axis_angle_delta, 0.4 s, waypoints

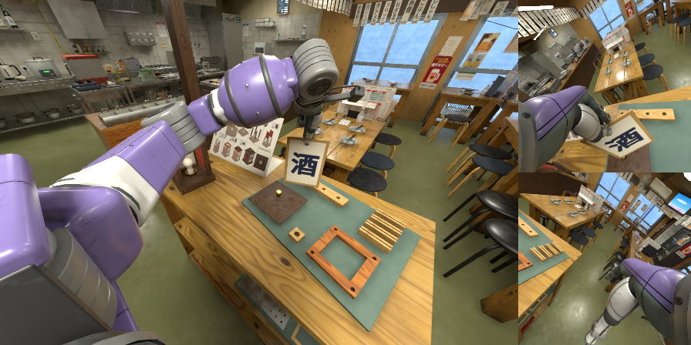R 421 -360 354, 0 0 -100, 100 0 0, 96, tips 15 -12 123, 21 106 124, 4 106 125, -13 107 122. L 576 244 327, 7 2 -100, -90 -43 -7, 0, tips 15 -39 124, 24 -51 126, 6 -52 124, -10 -42 56. Base. Head 40 37. Camera 133 56 554, 61 51 -60, 65 -76 0

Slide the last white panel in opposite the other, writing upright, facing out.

right position: 0.0 0.0 0.0; rotation: -0.94 -0.19 -0.28 0.1; thumb: 0.0 0.0 0.0
left position: -4.6 13.4 3.6; rotation: 0.02 0.01 1.00 16.9; gripper: 0.0; thumb: 0.9 -5.0 -3.5; index: -0.8 2.6 -1.5; middle: -0.2 2.1 -1.4; ring: 0.0 0.0 0.1
base: 0.0 0.0 0.0
head: 0.1 -0.1
